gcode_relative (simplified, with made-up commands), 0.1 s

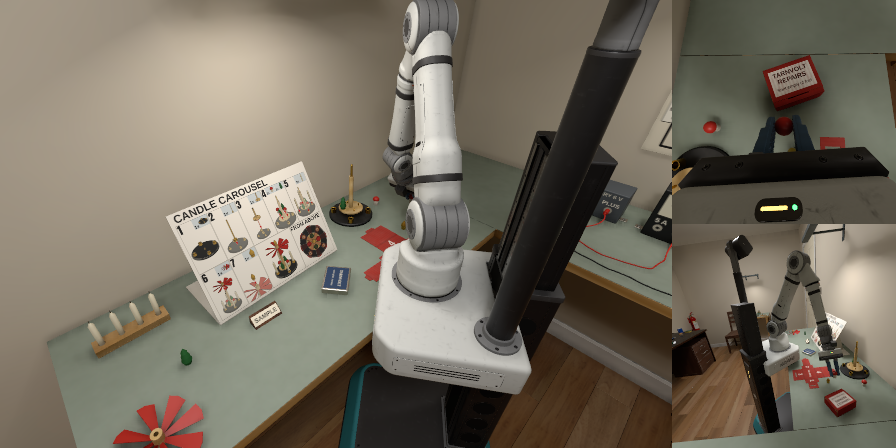R 93 -419 101, -28 -46 -84, -85 52 0, 24. Base. Camera 156 649 725, 15 -80 -58, -98 -18 -1

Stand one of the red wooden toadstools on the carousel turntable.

G91 G1 X29.4 Y4.0 Z-3.2 A-0.1 B-0.3 C4.6 S0.0
